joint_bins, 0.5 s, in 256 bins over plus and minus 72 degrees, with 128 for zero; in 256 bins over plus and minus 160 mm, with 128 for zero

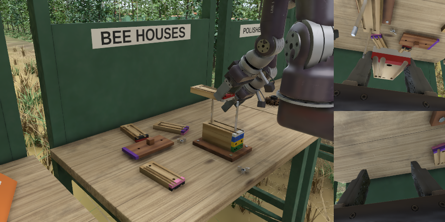R joints 0 43 36 102 -1 -40 0, 507 -190 113, 64 1 -77, -1 100 0, 76. L joints -38 13 31 131 41 -35 -5, 377 46 244, 62 -1 -79, 2 100 0, 57. Torso joints 820. Base. Camera -160 808 514, 69 -64 -34, -68 -73 0

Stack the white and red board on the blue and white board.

128 128 128 128 128 128 128 207 106 142 116 119 163 131 115 128 128 128 128 128
